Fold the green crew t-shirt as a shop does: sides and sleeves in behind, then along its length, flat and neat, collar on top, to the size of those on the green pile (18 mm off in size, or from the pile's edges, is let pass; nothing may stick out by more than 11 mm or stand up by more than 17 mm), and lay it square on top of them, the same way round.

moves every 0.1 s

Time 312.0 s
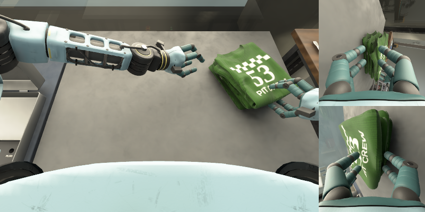C564 R596610316470564570525576441052t518466631i519534631m481534631r481465631e595592205 L531607349583543536540410517028t519522631i519478631m481478631r481522631e419549309 E500564

R497500503
R497499503
R497499503
R498499503
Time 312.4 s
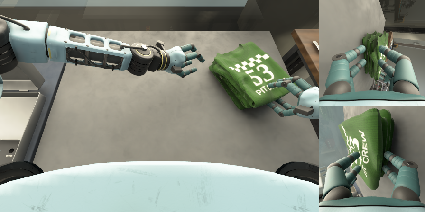C564 R595610317470564570525576441052t518466631i519534631m481534631r481465631e596592206 L531607349583543536540410517028t519522631i519478631m481478631r481522631e419549309 E500564

R498499503
hold
Rm500501500
hold
Rm500500501
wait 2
R499500499t500501500i500499500m500499500r500501500
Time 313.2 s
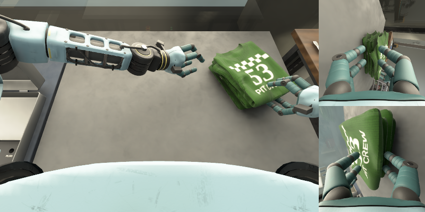C564 R595610318470564570525576441052t518466631i519534631m481534632r481465631e596592206 L531607349583543536540410517028t519522631i519478631m481478631r481522631e419549309 E500564

R499501498501500499500
R500502497t500505499i500491499m500491498r500508499
R500502496t500506500i500491499m500491499r500509499
R501502495t500506500i500491499m500491499r500509499
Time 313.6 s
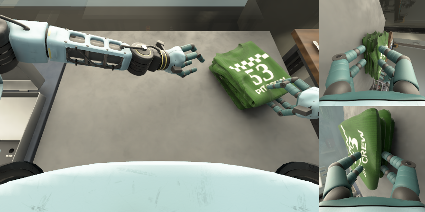C564 R595611317470564571526577441041t518471631i519528630m481528630r481472630e595592206 L531607349583543536540410517028t519522631i519478631m481478631r481522631e419549309 E500564

R501501495t500506500i500492499m500492499r500508499
R501501496t500499501i500502501m500502501r500498501
R501501496t500498500
Rt500497500m500505501r500495501
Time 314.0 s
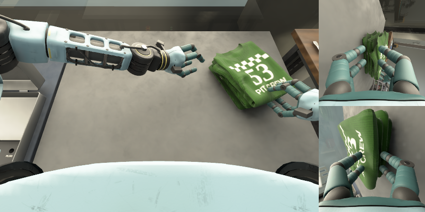C564 R596611316470564571526577441039t518472631i519527631m481527631r481473631e594592205 L531607349583543536540410517028t519522631i519478631m481478631r481522631e419549309 E500564

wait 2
Ri500499500m500499500r500501500
Rt500505499i500492498m500492498r500508498
Rt500504500i500497500m500497500r500504500
Rt500509498i500486496m500486496r500514496
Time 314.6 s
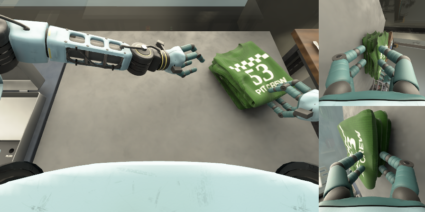C564 R596611316470564571526577441034t518474630i519524630m481524630r481476630e594592204 L531607349583543536540410517028t519522631i519478631m481478631r481522631e419549309 E500564

Rt500501501i500501501m500501501r500499501
Rt500499501
Rt500498501i500502501m500503501r500497501
Rt500501500i500501500r500499500
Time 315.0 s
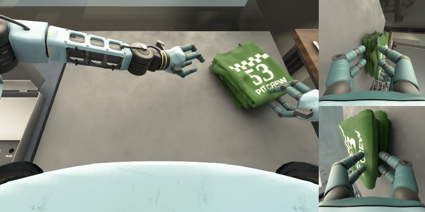C564 R596611316470564571526577441030t518476631i519523631m481523631r481477631e594592204 L531607349583543536540410517028t519522631i519478631m481478631r481522631e419549309 E500564

Rm500500501
Rt500507498i500490497m500490497r500510497
Rt500503500i500498500m500498500r500502500
Rt500509498i500487497m500487496r500513497
Rt500501501i500501501m500500501r500500501
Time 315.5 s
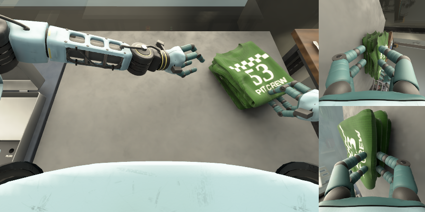C564 R596611316470564571526577441015t518484630i519515629m481515629r481485629e594592204 L531607349583543536540410517028t519522631i519478631m481478631r481522631e419549309 E500564

Rt500508498i500488496m500487496r500512497
R499500499t500516493i500477489m500476489r500523489
Rt500520490i500471484m500471484r500528484
Rt500515493i500478488m500477487r500524487
Rr500523487
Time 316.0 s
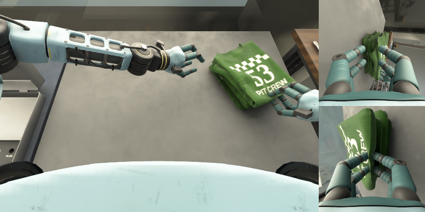C564 R596611316470564571526577441002t518489628i519507627m481508628r481490628e594592204 L531607349583543536540410517028t519522631i519478631m481478631r481522631e419549309 E500564

Rt500518491i500474484m500473483r500528483
Rt500524486i500467475m500466474r500535474
Rt500525485i500466474m500465473r500536473
Rr500536472
Rm500464472
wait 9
L502499500499500502500t500501500i500499500m500499500r500501500
L504499502498500504500t500503500i500497500m500497500r500503500
L506499504497500506500
L508499506497500506500t500503500i500496500m500496500r500503500
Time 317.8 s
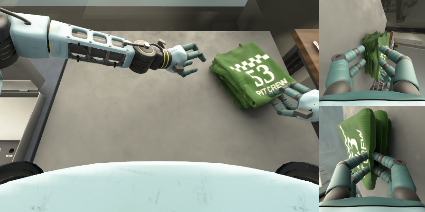C564 R596611316470564571526577441002t518489628i519507627m481508628r481490628e594592204 L532607349581547535543412518032t519524631i519476631m481476631r481524632e422545310 E500564

L509500508497500506500t500502500
L510500509498500507500t500503500i500497500m500497500r500503500
L511500511498500507500
L511499512498500507500t500503500i500497500m500497500r500503500
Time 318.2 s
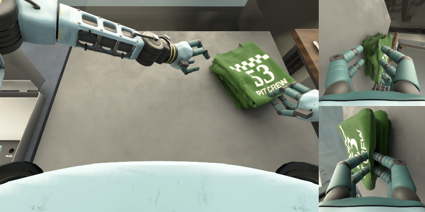C564 R596611316470564571526577441002t518489628i519507627m481508628r481490628e594592204 L535607352578554533549416521038t519527631i519473631m481473632r481527632e431538311 E500564

L512500512497500507500
L512500512497499507500t500503500i500496500m500496500r500504500
L513501512497499507500
L513501512498499506500t500504500i500496500m500496500r500504500
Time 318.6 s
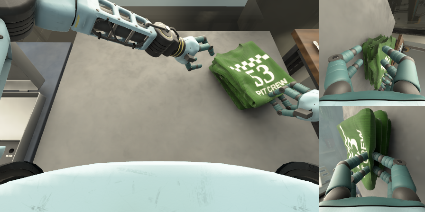C564 R596611316470564571526577441002t518489628i519507627m481508628r481490628e594592204 L539608357573560531556420524045t519530631i519470631m481470631r481530632e443531310 E500564

L512502511498500506500
L511501510498500506500t500503500i500497500m500497500r500503500
L510501509498500507500t500502500
L510501507498500507500i500498500
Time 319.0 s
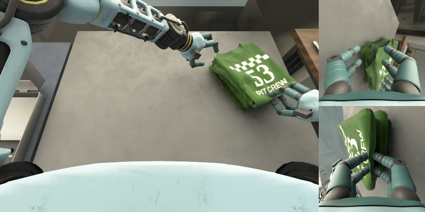C564 R596611316470564571526577441002t518489628i519507627m481508628r481490628e594592204 L543609360569566529561425526051t519534631i519466631m481467631r481533632e455528307 E500564

L510502505
L509503504499500504500
L508504503499499503500
L508505503499499503500
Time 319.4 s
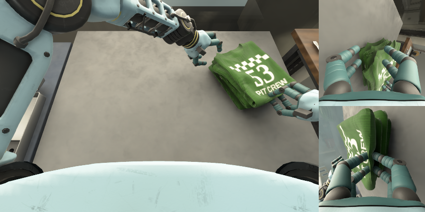C564 R596611316470564571526577441002t518489628i519507627m481508628r481490628e594592204 L546610362565570528565429527053t519534631i519466631m481466631r481534632e463528305 E500564

L508506502499500502500
L507507502499500502500
L506507502499500502500
L504506502
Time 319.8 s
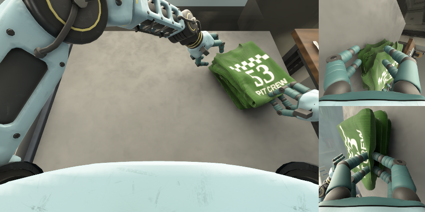C564 R596611316470564571526577441002t518489628i519507627m481508628r481490628e594592204 L549612363563573527567431529053t519534631i519465631m481466631r481534632e467531304 E500564

L503505501500500502500
L502503500500500502500
L501502500e502507501
Re503497500 Le499506502
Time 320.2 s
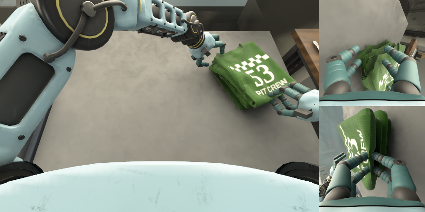C564 R596611316470564571526577441002t518489628i519507627m481508628r481490628e594592204 L550614364562574526568433529053t519534631i519465631m481466631r481534632e468534304 E500564

hold
hold
L499500499500500500500e498504502
Le498504502
